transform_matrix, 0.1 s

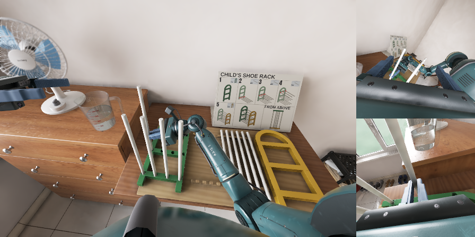R 517 28 130, 26 87 -42, 96 -29 -1, 10. L 463 224 410, 6 -100 -7, -95 -8 29, 110. Base. Camera 111 -16 582, 73 -14 -67, -19 -98 0
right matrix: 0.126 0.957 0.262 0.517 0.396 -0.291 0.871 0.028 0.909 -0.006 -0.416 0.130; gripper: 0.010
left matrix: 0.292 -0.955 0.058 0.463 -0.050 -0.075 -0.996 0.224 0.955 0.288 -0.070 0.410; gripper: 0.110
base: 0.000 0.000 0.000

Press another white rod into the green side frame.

right matrix: 0.127 0.957 0.263 0.517 0.397 -0.291 0.871 0.028 0.909 -0.006 -0.416 0.119; gripper: 0.000
left matrix: 0.292 -0.955 0.058 0.463 -0.050 -0.075 -0.996 0.224 0.955 0.288 -0.069 0.410
